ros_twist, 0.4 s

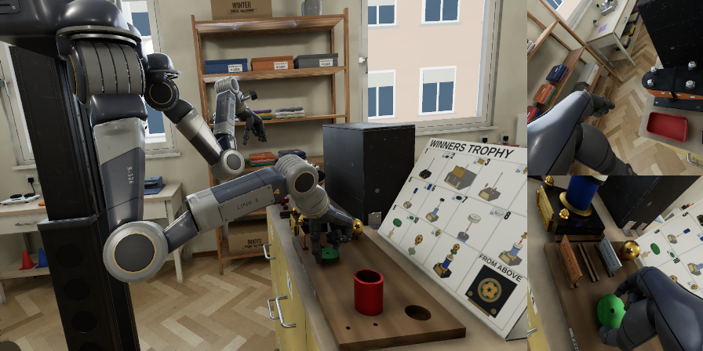R 481 -149 36, 0 0 -100, 81 59 0, 30, tips 15 16 124, 15 78 125, 6 43 72, -10 40 63, -21 39 57. L 375 429 261, 0 0 -100, -72 -69 0, 96, tips 15 12 123, 21 -106 124, 4 -106 125, -13 -107 122, -28 -104 102. Base. Camera 287 -770 361, 9 98 -20, 99 -11 -7

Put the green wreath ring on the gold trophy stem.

right_twist: {linear: {x: 0.004, y: 0.045, z: 0.152}, angular: {x: 0.00, y: 0.00, z: 0.13}}
right_gripper: {position: 0.015}
right_thumb: {thumb_x: 0.001, thumb_y: 0.004, thumb_z: 0.000}
right_index: {index_x: 0.000, index_y: -0.007, index_z: -0.001}
right_middle: {middle_x: 0.000, middle_y: 0.000, middle_z: -0.011}
right_ring: {ring_x: 0.000, ring_y: 0.000, ring_z: -0.011}
right_little: {little_x: 0.001, little_y: 0.002, little_z: -0.006}
left_twist: {linear: {x: 0.000, y: 0.000, z: 0.000}, angular: {x: 0.00, y: 0.00, z: 0.00}}
left_gripper: {position: 0.096}
left_thumb: {thumb_x: 0.000, thumb_y: 0.000, thumb_z: 0.000}
left_index: {index_x: 0.000, index_y: 0.000, index_z: 0.000}
left_middle: {middle_x: 0.000, middle_y: 0.000, middle_z: 0.000}
left_ring: {ring_x: 0.000, ring_y: 0.000, ring_z: 0.000}
left_little: {little_x: 0.000, little_y: 0.000, little_z: 0.000}
cmd_vel: {linear: {x: 0.000, y: 0.000}, angular: {z: 0.000}}
